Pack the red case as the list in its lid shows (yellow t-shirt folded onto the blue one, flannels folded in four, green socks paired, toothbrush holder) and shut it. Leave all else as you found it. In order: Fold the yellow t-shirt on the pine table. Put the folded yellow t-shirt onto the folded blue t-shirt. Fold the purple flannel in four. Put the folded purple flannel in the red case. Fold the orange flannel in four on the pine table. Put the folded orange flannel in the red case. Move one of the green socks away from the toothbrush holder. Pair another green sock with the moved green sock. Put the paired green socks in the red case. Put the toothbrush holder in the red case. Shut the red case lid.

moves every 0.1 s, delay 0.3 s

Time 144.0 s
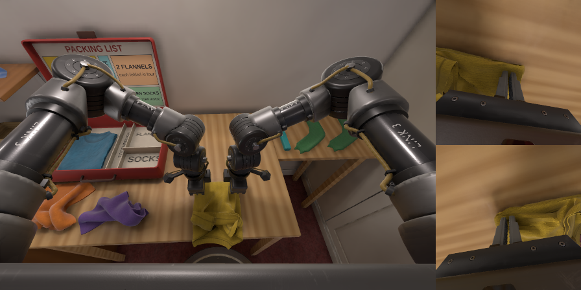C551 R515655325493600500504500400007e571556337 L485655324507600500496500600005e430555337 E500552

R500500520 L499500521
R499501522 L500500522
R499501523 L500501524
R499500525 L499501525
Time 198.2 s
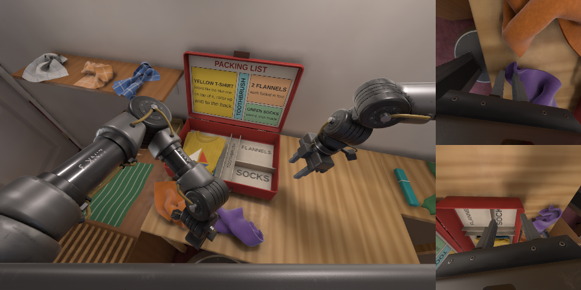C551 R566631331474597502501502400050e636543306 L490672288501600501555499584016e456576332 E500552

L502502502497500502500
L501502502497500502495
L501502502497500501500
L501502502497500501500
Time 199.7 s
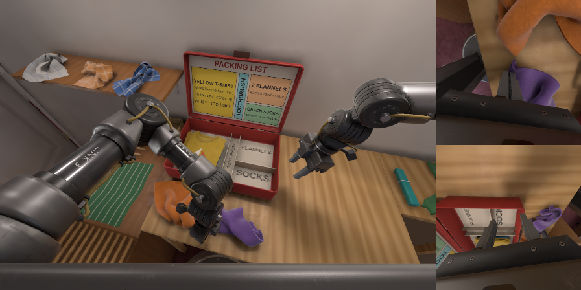C551 R566631331474597502501502400050e636543306 L491671290496600494555508583002e455575333 E500552

L504487502501497500500
L505485502501496499500
L508481504502495499500
L509479504502494500500
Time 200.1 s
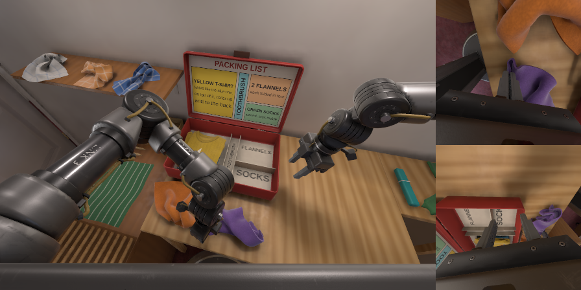C551 R566631331474597502501502400050e636543306 L492667290496600494553507584002e456572333 E500552

L511476505501494500500e510475501
L511474506501495499500
L512472507501495499500
L512472508502494499500
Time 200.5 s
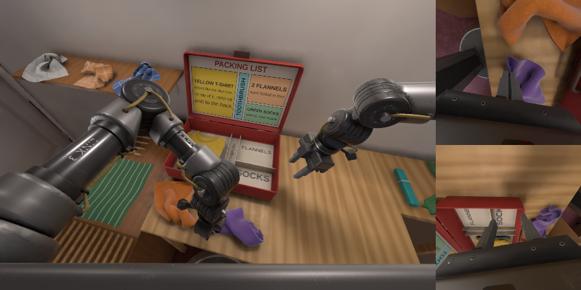C551 R566631331474597502501502400050e636543306 L496659292498600496546505588002e459564334 E500552

L511471508502494500500
L509470508501494500500
L507471507501495499500
L505472508502495499500
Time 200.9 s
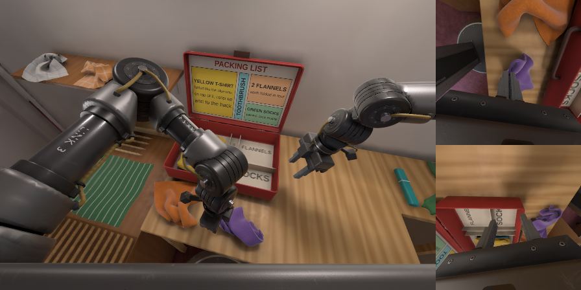C551 R566631331474597502501502400050e636543306 L501647295499600498539502592002e461552334 E500552

L504472507501494499500e498467497
L502473506500494499500e497461495
L501473506500494499500e494465495
L501472507500494499500
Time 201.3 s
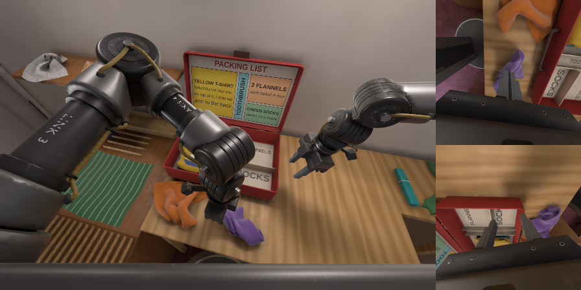C551 R566631331474597502501502400050e636543306 L503635298500600500532500595002e460541333 E500552

L502471507499494499500
L501471506499494499500
L501471506500494498500
L501472505500494499500
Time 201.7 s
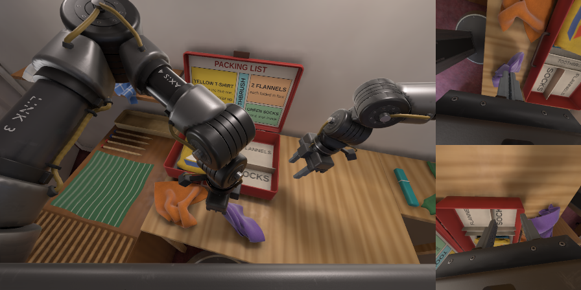C551 R566631331474597502501502400050e636543306 L504623301502600500524500597002e457528332 E500552

L502472505500494499500
L502472505500494499500
L501473505500494499500
L501475505500494499500
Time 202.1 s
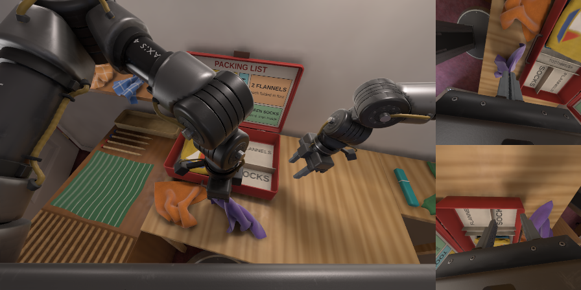C551 R566631331474597502501502400050e636543306 L504611303504600500515499599002e452519330 E500552

L501476505499495498500
L500476505499497498500e486483493
L500477504500498498500
L500477503500498497500
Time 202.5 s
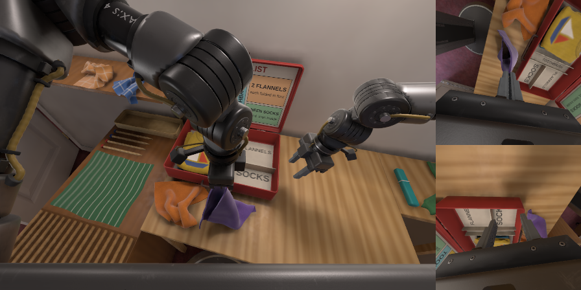C551 R566631331474597502501502400050e636543306 L505600306506600500507499600002e447512327 E500552

L500478503500498497500
L500479504500498498500
L500479504500498498500
L499479504500498498500
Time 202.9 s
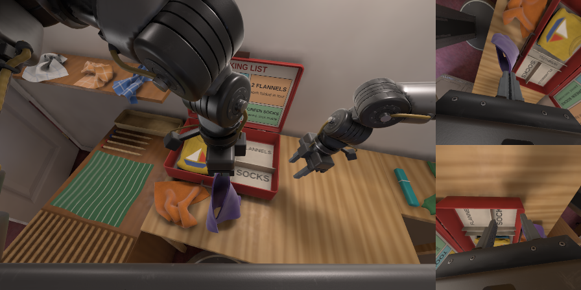C551 R566631331474597502501502400050e636543306 L505590307510600500504499600002e441506325 E500552

L498480503500498498500
L499482503500498497500
L499489502
hold
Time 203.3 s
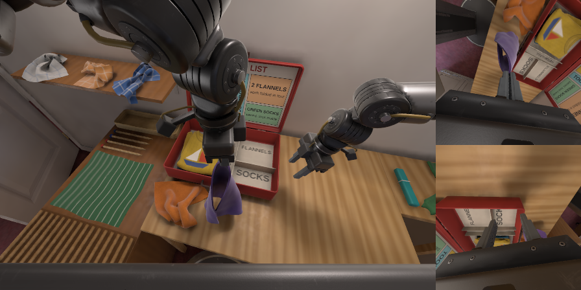C551 R566631331474597502501502400050e636543306 L505582309513599501501499600002e436501322 E500552

hold
hold
hold
hold
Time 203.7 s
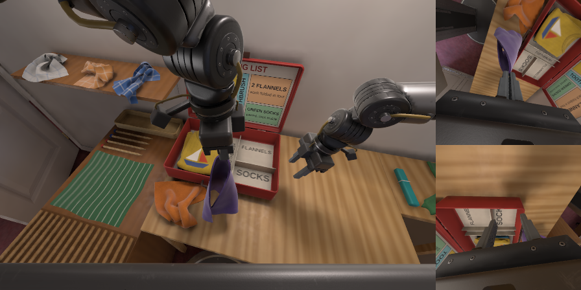C551 R566631331474597502501502400050e636543306 L504579309514599501500499600002e434500321 E500552

hold
hold
hold
hold
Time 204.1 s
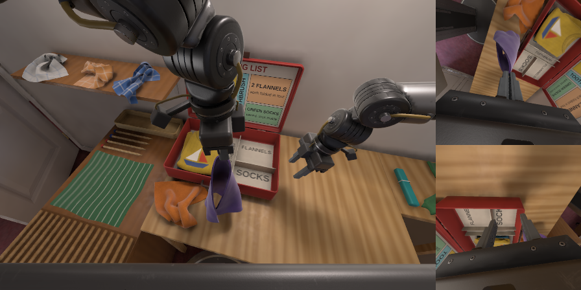C551 R566631331474597502501502400050e636543306 L504579309514599501500499600002e434500321 E500552

hold
B500500498
B500500491
B500500479
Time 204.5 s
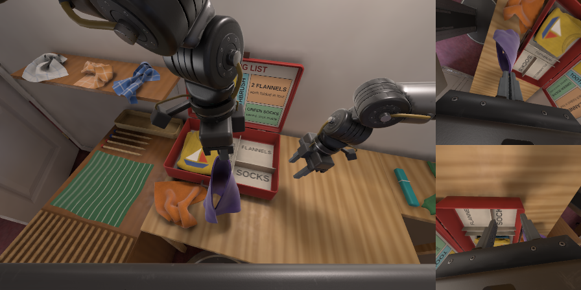C551 R566631331474597502501502400050e636543306 L504579309514599501500499600002e434500321 E500552

R501500499 L501499499 B500500466
R502500499 B500500454
R502500499 L502500499 B500500444
B500500436
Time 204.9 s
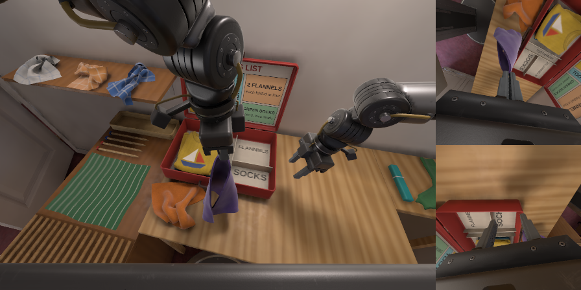C551 R566631331475597502501502400050e636543306 L505579309514599501500499600002e435500321 E500552

R501500499 L501500500 B500500429
L500499500500501500500 B500500423
B500500420
L501500499 B500500419
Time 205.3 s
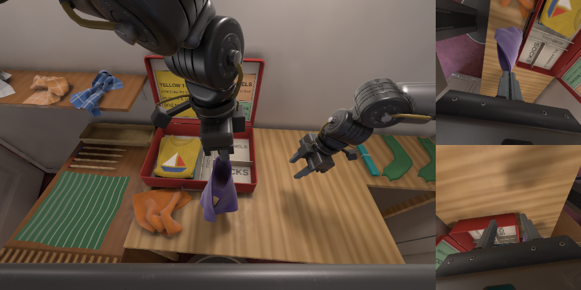C551 R566631331474597502501502400050e636543306 L505579309514599501500499600002e435500321 E500552

B500500420
B500500424
R499499500500501500500 B500500428
B500500435
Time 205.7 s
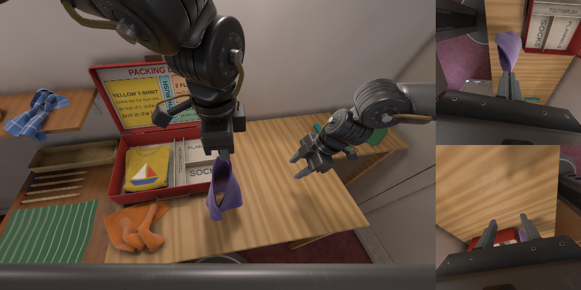C551 R566631331474597502501502400050e636543306 L505579309514599500501499600002e435500321 E500552

R499500500500500500500 B500500444
R499500500 B500500454
L498499500 B500500466
B500500478
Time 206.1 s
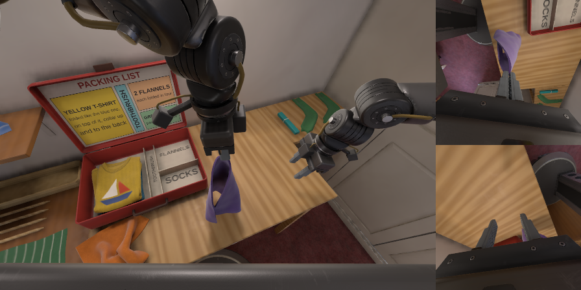C551 R566631331474597502501502400050e636543306 L505579309514599500501499600002e435500322 E500552

R498499500 B500500490
R498499501 L498500500
hold
hold
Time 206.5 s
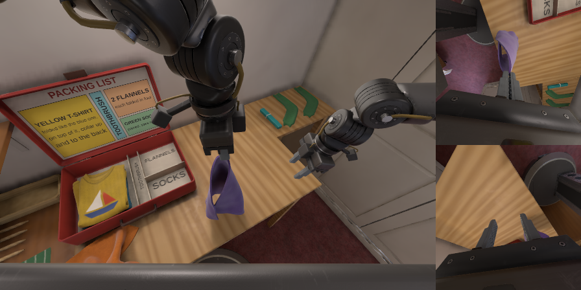C551 R566631331474597502501502400050e636543306 L505579309514599501501499600002e434500322 E500552

hold
hold
hold
hold
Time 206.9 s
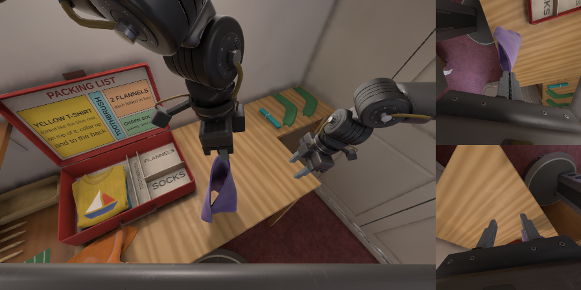C551 R566631331474597502501502400050e636543306 L504579309514599500501499600002e434500321 E500552

hold
hold
hold
hold
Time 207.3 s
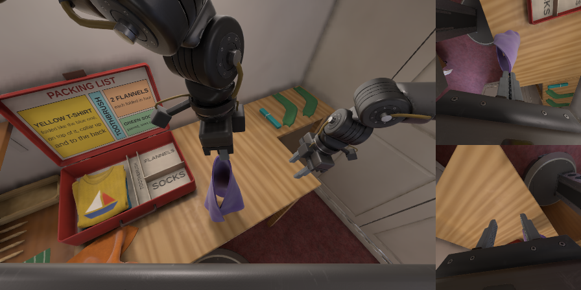C551 R566631331474597502501502400050e636543306 L505579309514599500501499600002e434500321 E500552

hold
hold
hold
hold
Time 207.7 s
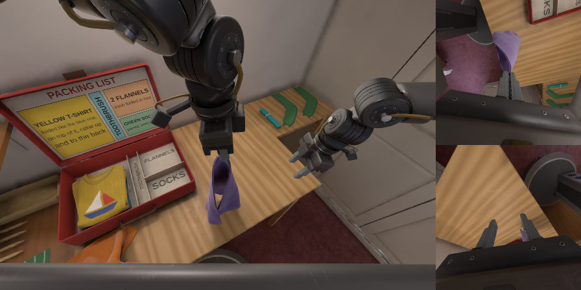C551 R566631331474597502501502400050e636543306 L504579309514599500501499600002e434500321 E500552

hold
hold
hold
hold
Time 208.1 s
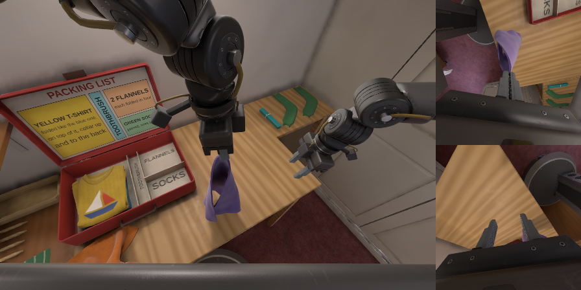C551 R566631331474597502501502400050e636543306 L504579309514599500501499600002e434500321 E500552

hold
hold
hold
hold
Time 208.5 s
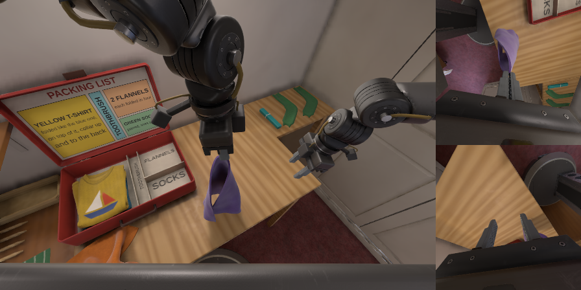C551 R566631331474597502501502400050e636543306 L504579309514599500501499600002e434500321 E500552

hold
hold
hold
hold
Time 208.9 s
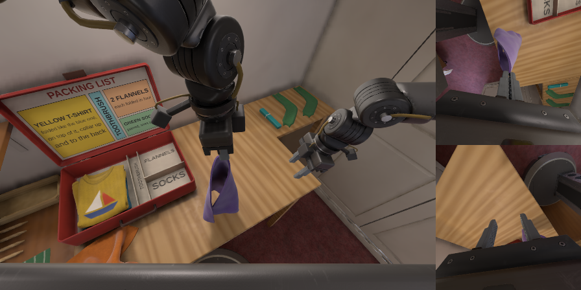C551 R566631331474597502501502400050e636543306 L504579309514599500501499600002e434500321 E500552

hold
hold
hold
hold
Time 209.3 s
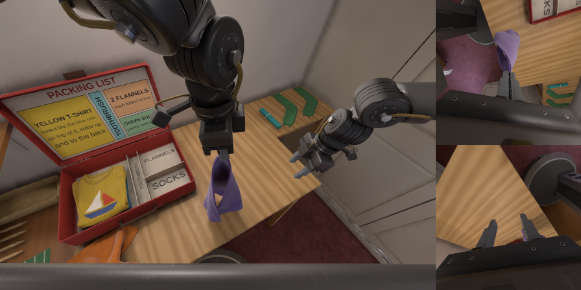C551 R566631331474597502501502400050e636543306 L504579309514599500501499600002e434500321 E500552

hold
hold
hold
hold
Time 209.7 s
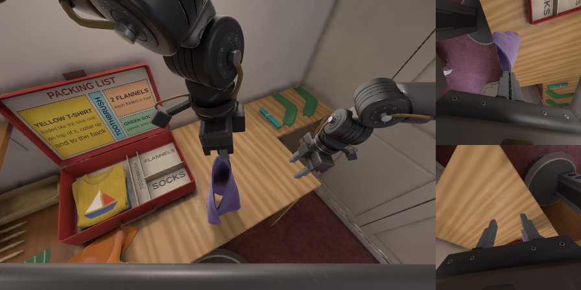C551 R566631331474597502501502400050e636543306 L504579309514599500501499600002e434500321 E500552

hold
hold
hold
hold
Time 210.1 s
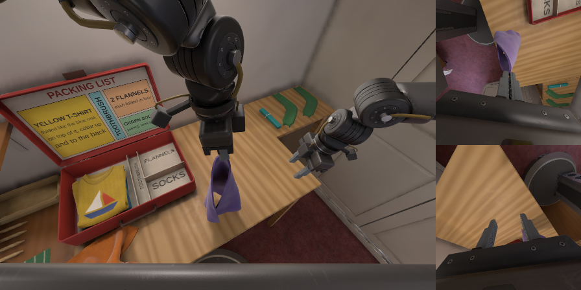C551 R566631331474597502501502400050e636543306 L504579309514599500501499600002e434500321 E500552

hold
hold
hold
hold
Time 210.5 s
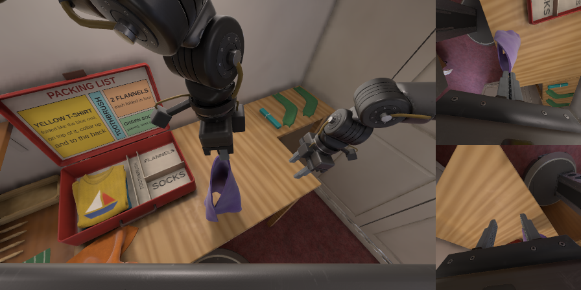C551 R566631331474597502501502400050e636543306 L504579309514599500501499600002e434500321 E500552

hold
hold
hold
hold
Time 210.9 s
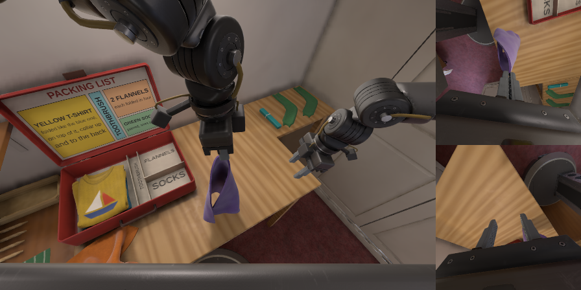C551 R566631331474597502501502400050e636543306 L504579309514599500501499600002e434500321 E500552

hold
hold
hold
hold
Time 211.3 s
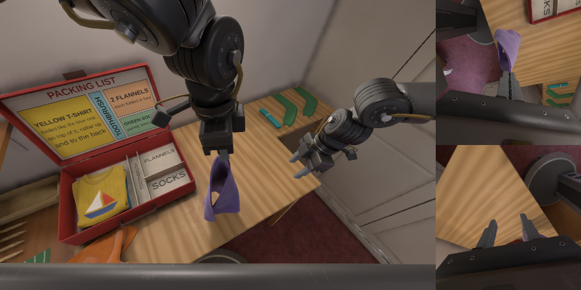C551 R566631331474597502501502400050e636543306 L504579309514599500501499600002e434500321 E500552

hold
hold
hold
hold
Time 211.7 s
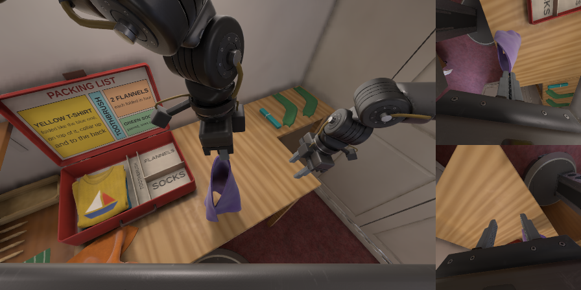C551 R566631331474597502501502400050e636543306 L504579309514599500501499600002e434500321 E500552

hold
hold
hold
hold
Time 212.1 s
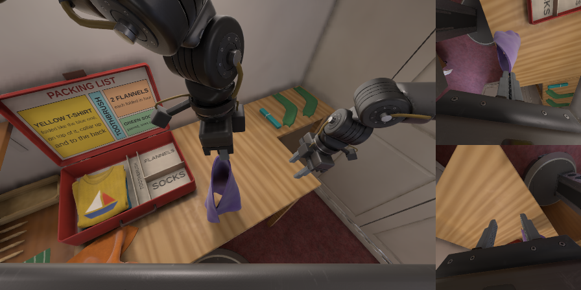C551 R566631331474597502501502400050e636543306 L504579309514599500501499600002e434500321 E500552

hold
hold
hold
hold
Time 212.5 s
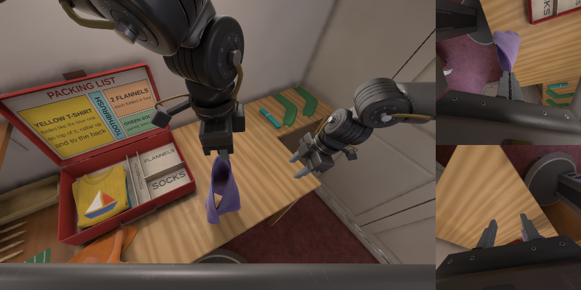C551 R566631331474597502501502400050e636543306 L504579309514599500501499600002e434500321 E500552

hold
hold
hold
hold
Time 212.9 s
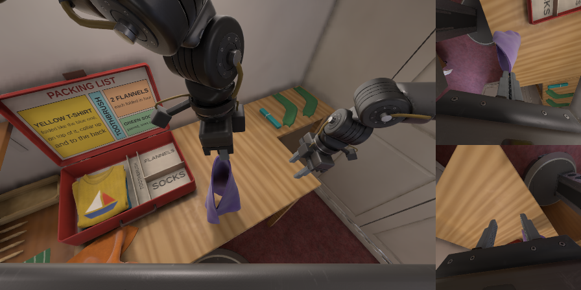C551 R566631331474597502501502400050e636543306 L504579309514599500501499600002e434500321 E500552

hold
hold
hold
hold
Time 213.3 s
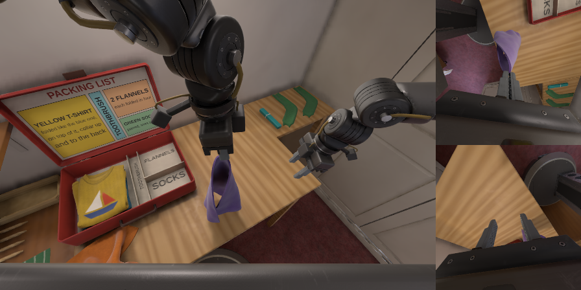C551 R566631331474597502501502400050e636543306 L504579309514599500501499600002e434500321 E500552

hold
hold
hold
hold
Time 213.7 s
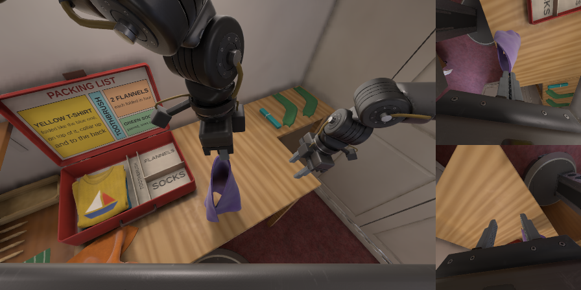C551 R566631331474597502501502400050e636543306 L504579309514599500501499600002e434500321 E500552

hold
hold
hold
hold
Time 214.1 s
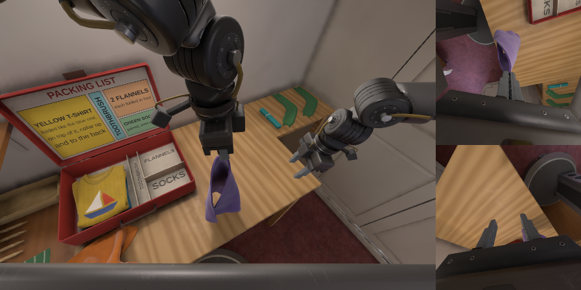C551 R566631331474597502501502400050e636543306 L504579309514599500501499600002e434500321 E500552

hold
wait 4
L500500500500508500500
L501500501500516500500
L502500501500520500500
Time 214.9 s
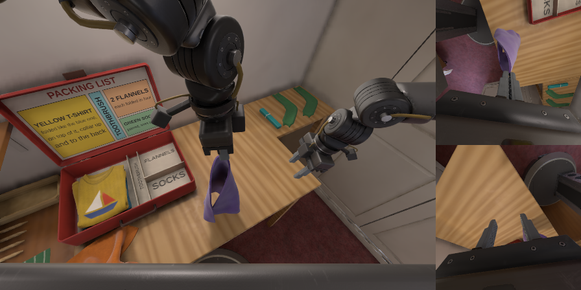C551 R566631331474597502501502400050e636543306 L504579309514599500501499600002e434500321 E500552

L502500501500521500500
L501500501500521500500
L501500501500520500500
L501500501500520500500
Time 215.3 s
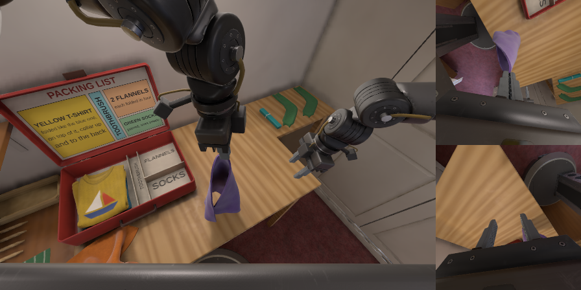C551 R566631331474597502501502400050e636543306 L505579310514599497527499596002e434501322 E500552

L502499501500520500500
L502499501500520500500
L502500501500520500500
L501500501500520500500e504496497
